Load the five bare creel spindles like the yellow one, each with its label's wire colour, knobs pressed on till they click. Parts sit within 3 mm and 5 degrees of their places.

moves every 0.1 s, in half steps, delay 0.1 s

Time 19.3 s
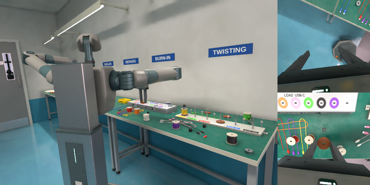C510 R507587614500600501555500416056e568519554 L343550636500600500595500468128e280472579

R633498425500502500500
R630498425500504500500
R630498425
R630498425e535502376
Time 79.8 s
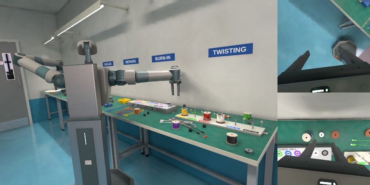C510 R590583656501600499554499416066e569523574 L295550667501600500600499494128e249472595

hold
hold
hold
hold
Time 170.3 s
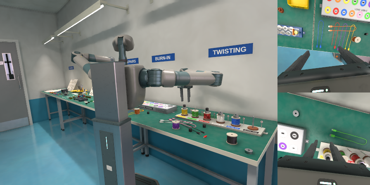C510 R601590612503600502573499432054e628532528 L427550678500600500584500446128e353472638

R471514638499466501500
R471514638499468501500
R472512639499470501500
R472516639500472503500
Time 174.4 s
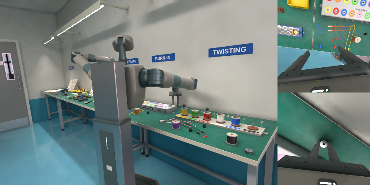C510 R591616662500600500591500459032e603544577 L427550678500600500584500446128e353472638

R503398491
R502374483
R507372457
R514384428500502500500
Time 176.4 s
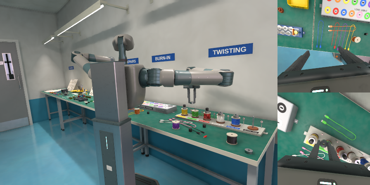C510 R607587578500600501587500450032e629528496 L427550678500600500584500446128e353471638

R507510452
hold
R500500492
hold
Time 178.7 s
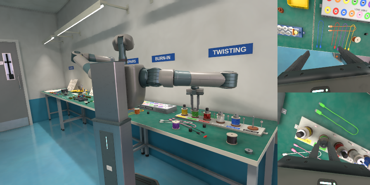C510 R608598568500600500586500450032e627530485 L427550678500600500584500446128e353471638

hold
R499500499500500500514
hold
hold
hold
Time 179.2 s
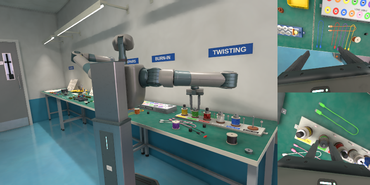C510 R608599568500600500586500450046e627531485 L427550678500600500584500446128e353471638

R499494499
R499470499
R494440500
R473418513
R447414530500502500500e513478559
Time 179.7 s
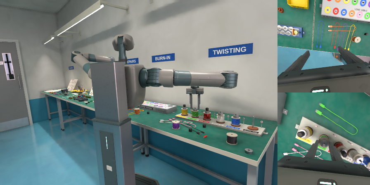C510 R608595568500600500586500450046e627530485 L427550678500600500584500446128e353471638

R415438549500506500500
R394468562500508500500
R379494569500510500500
R373508572500512500496
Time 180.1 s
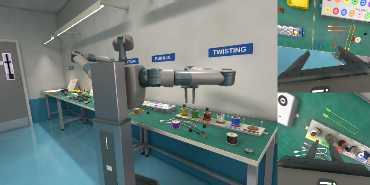C510 R598585574500600500585500448046e629528496 L427550678500600500584500446128e353471638

R372514574500514500500e495518659
R369516574500516500500e487520662
R372516574501516501500e474514663
R370516572500516503500
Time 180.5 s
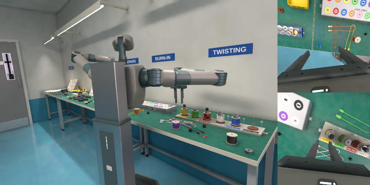C510 R578586586501600500581499442042e629530521 L427549678500600500584500446128e353471638

R370516572500516503500
R372514574501516501500
R370514575501516501500
R372516574501514501500
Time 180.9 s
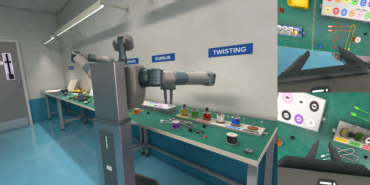C510 R557589598500600500576499434042e623533547 L427550678500600500584500446128e353471638

R370516572501514501500
R370516572501514501500
R372518574501512501500
R374524571501510501500
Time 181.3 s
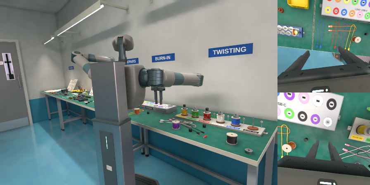C510 R537592611500600500570499429042e610536571 L427550678500600500584500446128e353471638

R388544562
R409564552
R441570533
R471564516
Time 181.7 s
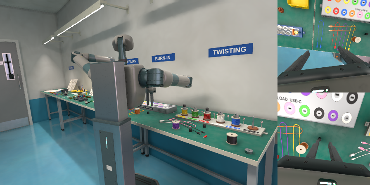C510 R518598621500600499567499426042e595541587 L427550678500600500584500446128e353471638

R490542504
hold
R500508497
hold
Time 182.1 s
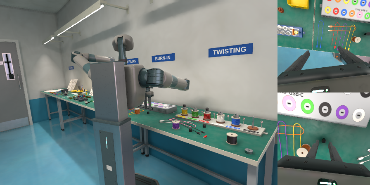C510 R514606624500600500567500425042e591547589 L427550678500600500584500446128e353471638

hold
hold
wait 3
R503498497
hold
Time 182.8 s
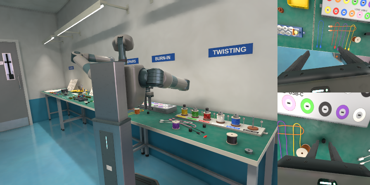C510 R514607624500600500567500426042e591547588 L427550678500600500584500446128e353471638

hold
hold
hold
R499524499
R499546499
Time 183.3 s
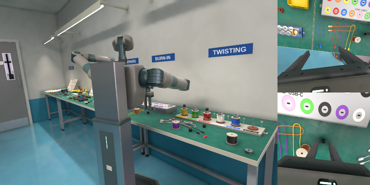C510 R515607624500600500567500426042e591547588 L427550678500600500584500446128e353471638

R500554497
R500542497
hold
R500510497
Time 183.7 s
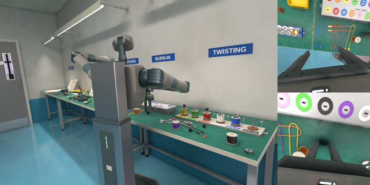C510 R514614624500600500567500426042e591551587 L427550678500600500584500446128e353471638

hold
hold
R501500499500502500460
R501500499500502500460
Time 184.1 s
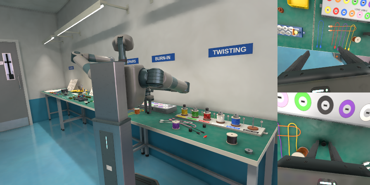C510 R514615624500600500567500426042e591552587 L427550678500600500584500446128e353471638

R500500497500500500466
hold
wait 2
R500470497
R501438496
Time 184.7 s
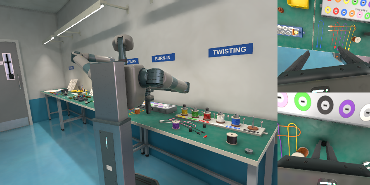C510 R514615624500600500567500425020e591552587 L427550678500600500584500446128e353471638

R506398497
R514376488
R538372475e534410491
R564384459e559390465
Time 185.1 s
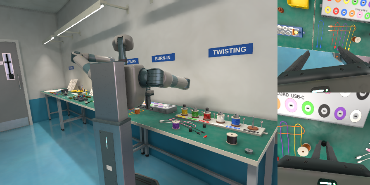C510 R515600623500600500567500425020e592544588 L427550678500600500584500446128e353471638

R593412443e582406432
R611442429e594434404
R623468423e596468384
R628484420e592484372
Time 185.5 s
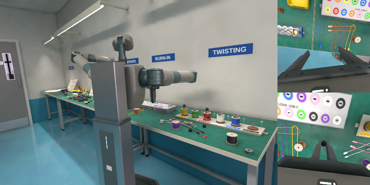C510 R530587615500600501567501426020e604530580 L427550678500600500584500446128e353471638

R630492419
R630496419
R630498419
R630498419
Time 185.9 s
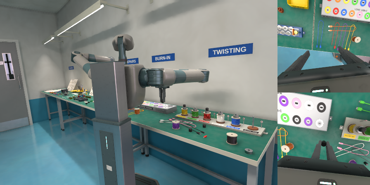C510 R550586602499600500567501426020e619528558 L427550678500600500584500446128e353471638

R631498418
R631498418
R631498418e530490332
R631498418
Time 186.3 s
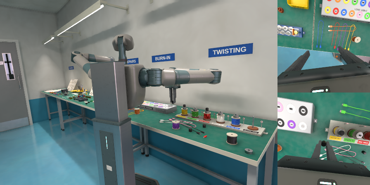C510 R571585590499600500567501426020e628528531 L427550678500600500584500446128e352471638

R630496419
R628498420
R625502421
R618504425
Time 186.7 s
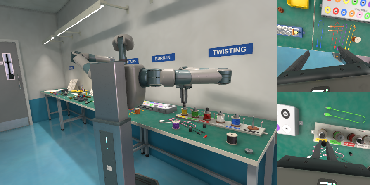C510 R592585578499600500567501426020e630526505 L427550678500600500584500446128e353471638

R598510438
R571512454
R542510474
hold
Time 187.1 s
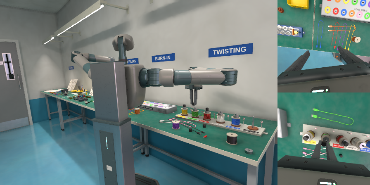C510 R607587568499600500567501425020e628526487 L427549678500600500584500446128e353471638

hold
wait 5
R496500499
hold
hold
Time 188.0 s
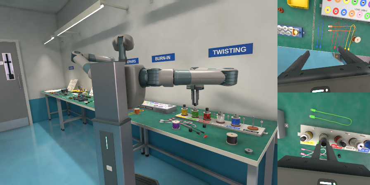C510 R608588567500600500567500425020e627526485 L427550678500600500584500446128e353471638

R499498499
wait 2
R500506500
R501516499
R501522499
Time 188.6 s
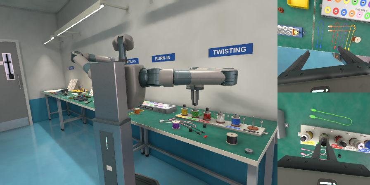C510 R608588568500600500567500425020e627526485 L427550678500600500584500446128e353471638

R500526497
R499526499
R499528499
R499530499501500499500
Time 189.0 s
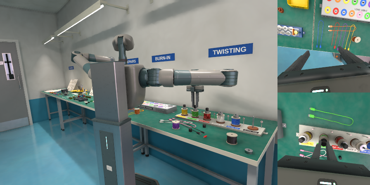C510 R608592567500600500567500425020e627527485 L427550678500600500584500446128e353471638

R499532499
R499530499
hold
hold
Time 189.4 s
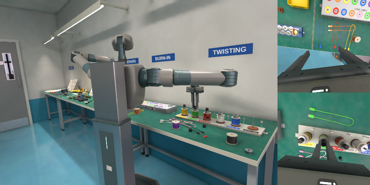C510 R609594567501600501567500425021e627528484 L427550678500600500584500446128e353471638

hold
hold
hold
R499516499
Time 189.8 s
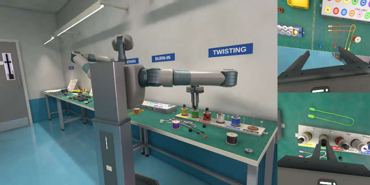C510 R609594567501600501567500425021e627528484 L427550678500600500584500446128e353471638

R499506499
R499498499
R499494499
hold
hold
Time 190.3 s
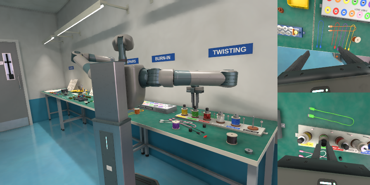C510 R609594567500600500567500426020e627528485 L428550678500600500584500446128e353471638

hold
R497494500500500500514
Re502494507
hold
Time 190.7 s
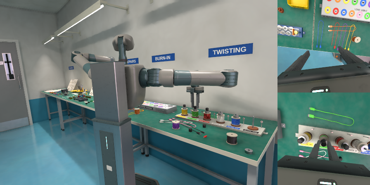C510 R609594568500600500567500425034e627528484 L427549678500600500584500446128e353471638

hold
R500496497
R500476497
R500456497
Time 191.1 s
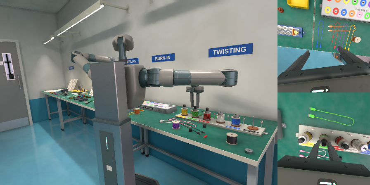C510 R608593568500600500567500426034e627527485 L427550678500600500584500446128e353471638

R499444499
R499444499
R499460499
hold
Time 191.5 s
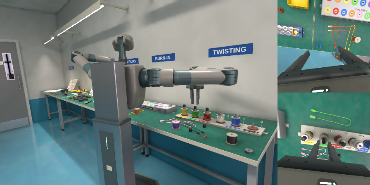C510 R608585568500600500567500426034e627526485 L427549678500600500584500446128e353471638

hold
hold
hold
hold
B502505507
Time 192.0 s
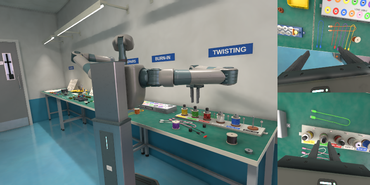C510 R609583568500600500567500425034e628525485 L427550678500600500584500446128e353471638

B505514521
B508524536
B510532549
B512539560
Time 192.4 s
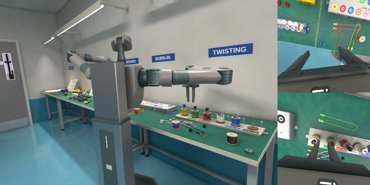C510 R601584584500600501572501431034e626525499 L412549680499600500588501452128e343471636

B514545568
B514548572
B514548573
B513546572
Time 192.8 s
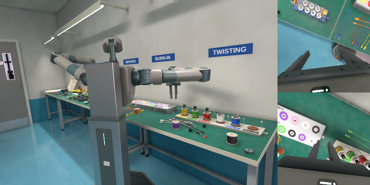C510 R577584621500600500583500445034e616525545 L374550682500600500595500469128e311471625

B513542566
B511537558
B509530546
B507521533
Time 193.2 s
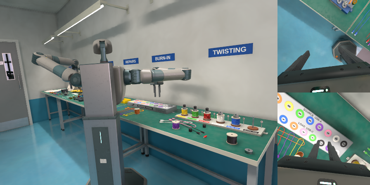C510 R539583658500600500593500464034e596525589 L328550675501600500599499490128e282472607

B504511518
hold
hold
hold
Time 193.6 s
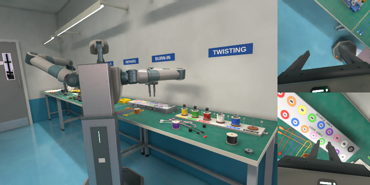C510 R530583665500600500595500468034e588525602 L319550671500600500600500494128e273471600

hold
hold
hold
hold
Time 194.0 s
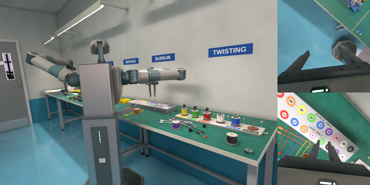C510 R531583665500600500595500468034e588525602 L319550671500600500600500494128e274471600

hold
R492502526500504500500
R482506557501508499500
R468510594501516499500
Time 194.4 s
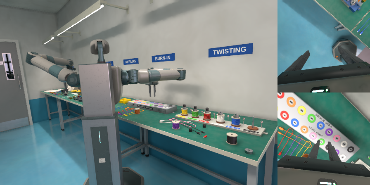C510 R531583665500600500595500468034e588525603 L319549671500600500600500494128e273471600

R460514620503524497500
R455514634504532496500
R452516640507538496508e431510628
R453514643508542494500
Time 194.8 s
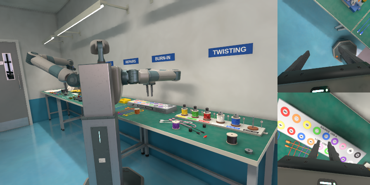C510 R524586685502600501589499455034e581527619 L319550672500600500600500494128e273471600

R454514644508544494500
R455512645508546494500
R455514645508548494500
R454516644508548494500
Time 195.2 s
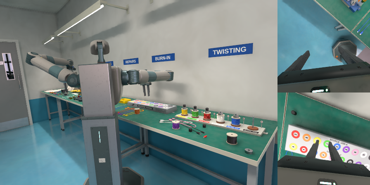C510 R517589708505600503576498435042e569529638 L319550672500600500600500494128e274472600

R454514644510548493500
R455514643510544493500
R455514643508542494500
R457516641508538494500
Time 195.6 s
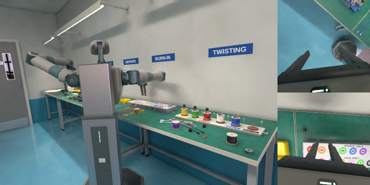C510 R509591731509599504557498418042e552530655 L319550672500600500600500494128e274472600

R457520638507534496500
R462538624507524496500
R467558604
R479568571
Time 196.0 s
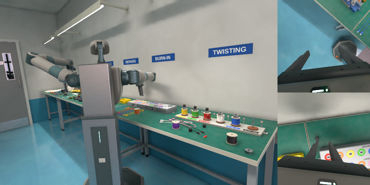C510 R502596753512599504542499409042e529530669 L319550672500600500600500494128e273472600

R490566540
R500546517
R504524504
R503508500
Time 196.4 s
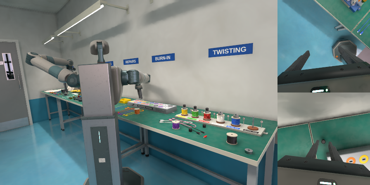C510 R500606760513599505540500409042e515534674 L319550672500600500600500494128e273472600

hold
hold
hold
R501524496
R501548496
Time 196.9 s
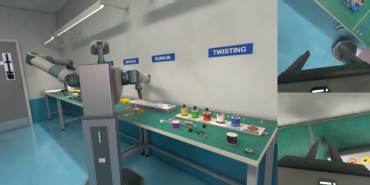C510 R500606760513599506541500409042e515535674 L319550672500600500600500494128e273472600

R501554496
R500542497
R500522497
hold
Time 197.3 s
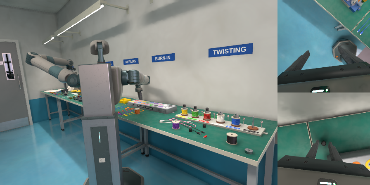C510 R500614760513599506541500409042e514539674 L319550672500600500600500494128e273472600

hold
hold
R503498497500502500460
R501498499500502500460
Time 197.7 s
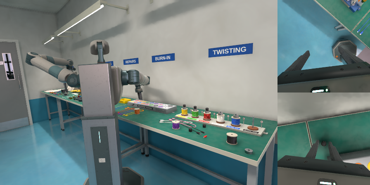C510 R500615760513599506541500409042e514539674 L319550671500600500600500494128e273472600

R501498499500500500462
hold
R501498496
hold
